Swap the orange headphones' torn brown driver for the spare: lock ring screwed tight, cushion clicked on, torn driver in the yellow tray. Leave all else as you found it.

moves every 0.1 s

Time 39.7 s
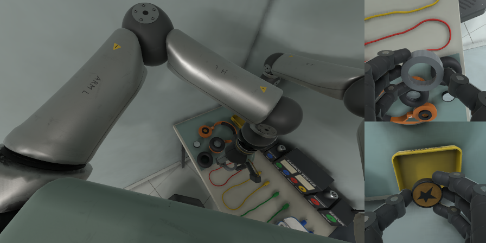C552 R594635368500600500458500591034t500476645i523517645m500527647r477516644e602542297 L546621290500600500401500488046t500529644i523474646m500465647r477475646e483522317

R498504498500499500500
R498510498
R498520498500499500500
R498528499500498500500
R498527498
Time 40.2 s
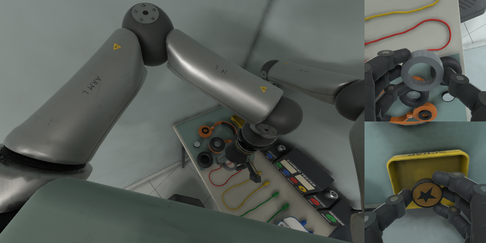C552 R594643368499600499456501590034t500476645i523517645m500527647r477516644e601547298 L546621290500600500401500488046t500529644i523474646m500465647r477475646e483522317

R498521498t500510497m500486496
R498513499t500504499m500494499
R499507499t500499500i500501500m500501500
R499502499r500501500
Rm500501500r500502500
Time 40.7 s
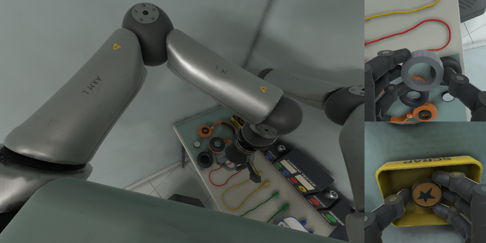C552 R594650368499600499456500590037t500474645i523518645m500528647r477516644e601551299 L546621290500600500401500488046t500529644i523474646m500465647r477475646e483522317

Rt500499500i500502500m500501500
Rt500498500i500503500m500503500r500503500
Rt500494500i500508501m500507500r500508501
Rt500492500i500510501m500508500r500511502
Rt500495500i500509501m500508500
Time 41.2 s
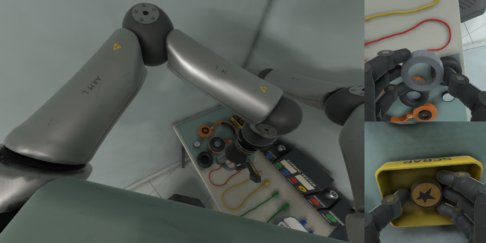C552 R594651368499600500456500590044t500470645i523525646m500531647r477524645e601551299 L547621290500600500401500488046t500529644i523474646m500465647r477475646e483522317

Rr500506501
Rt500498500
Rr500503500
Rt500497500
Ri500501500
Rm500502500
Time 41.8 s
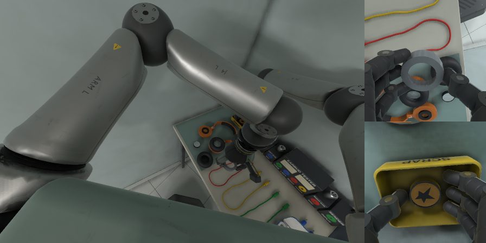C552 R594651368499600499456500590049t500468645i523530646m500534646r477531646e600551299 L547621290500600500401500488046t500529644i523474646m500465647r477475646e483522317

Rt500497500
R499496498t500496501m500501501
R499490498
R498480499
R497470498t500499500i500502501m500499500r500502501
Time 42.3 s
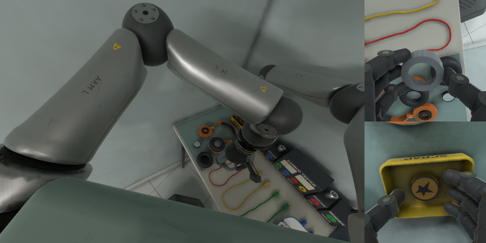C552 R593645367500600499456500590053t500465645i523531646m500535647r477531646e601549298 L546621290500600500401500488046t500529644i523474646m500465647r477475646e483522317

R490462494500499500500t500497499i500505500m500502499r500505500
R481458490500497500500m500501499e504471494
R471456485500496500500t500498500r500503500e502464493
R463456480500495500500e500463492
R455464476500494500500e497468493
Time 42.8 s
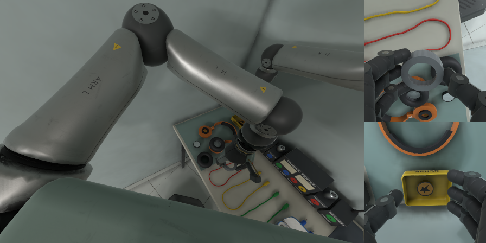C552 R580623360500600501450499587057t500462645i523535646m500536646r477536647e605532294 L546621290500600500401500488046t500529644i523474646m500465647r477475646e483522317

R449478472499494500500e494479497
R445489470499493500500e492490502
R443495470500492501500e487487504
R442498469500492501500e482487506
R441500468499492500500e480493509
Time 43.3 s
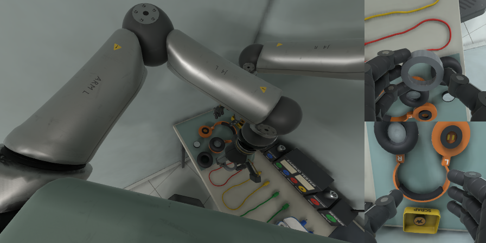C552 R553619346500600500439500580057t500462645i523536646m500536646r477536647e600522293 L547621290500600500401500488046t500529644i523474646m500465647r477475646e483522317

R443506469499493500500e478502513
R447515472500493501500e477509515
R452526474500494501500e476516517
R459534477500495500500e474521518
R467532482500496500500e477521515
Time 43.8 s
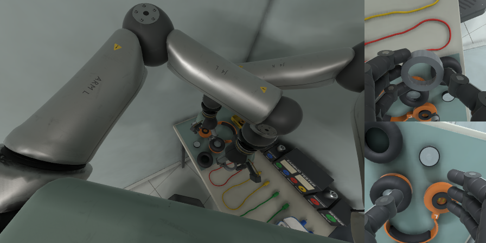C552 R525631330501600500430501571057t500462645i523536646m500536646r477536647e587527302 L547621290500600500401500488046t500529644i523474646m500465647r477475646e483522317

R478523488500497501500e486515509
R488512493500498501500e492509505
R496504497
hold
hold
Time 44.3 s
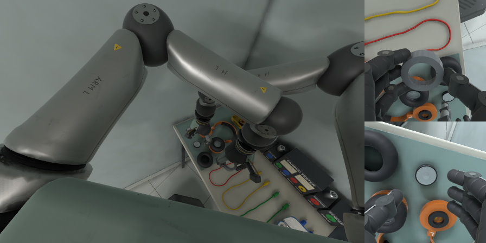C552 R521637328500600500428500569057t500462645i523536646m500536646r477536647e582532305 L547621290500600500401500488046t500529644i523474646m500465647r477475646e483522317

hold
hold
R500505499
R500513499
R500521499
R500526500
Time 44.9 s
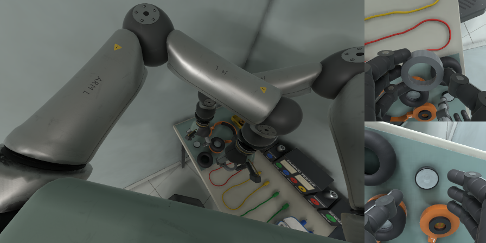C552 R521642328500600500428500569057t500462645i523536646m500536646r477536647e582536306 L547621290500600500401500488046t500529644i523474646m500465647r477475646e483522317

R500524500
R500519499t500502500i500499500m500498500r500498500
R499513499t500505500i500495500m500495500r500495500
R499508499t500509500i500492500m500492500r500492500
R500503499t500511500i500489500m500490500r500489500
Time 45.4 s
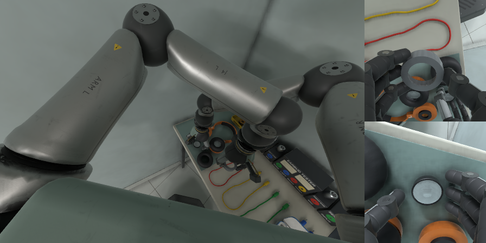C552 R521652328500600500428500569049t500466645i523532646m500532646r477532647e581542307 L547621290500600500401500488046t500529644i523474646m500465647r477475646e483522317

Rt500512500i500488500m500489500r500488500
Ri500493500r500493500
Rt500504499i500500499m500499500r500500499
R499500499t500508497i500500499m500496498r500500499
Rt500512496i500498499m500493498r500497499
